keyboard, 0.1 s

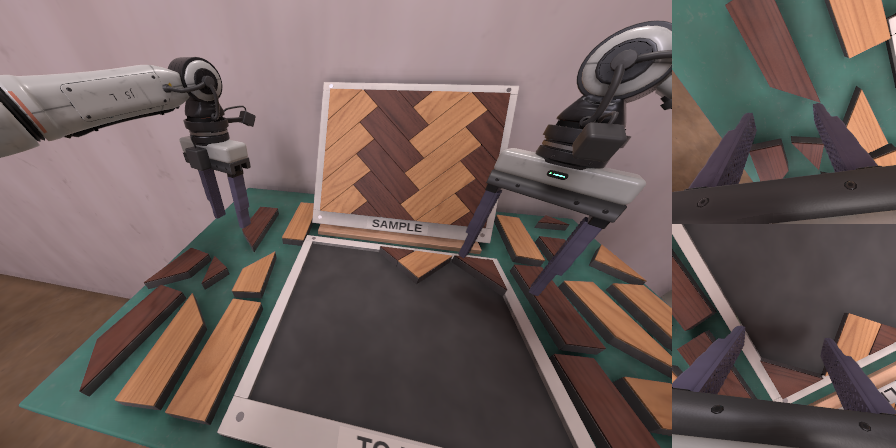R 258 265 243, -12 99 -11, -68 0 74, 91. L -236 291 414, -3 100 -7, 89 0 -46, 69. Base. Camera 374, 0 60 80, 100 0 0

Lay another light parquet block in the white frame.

R> d25 f9 w9 k1 e7 j1 L> d8 f6 w17 i1 q5
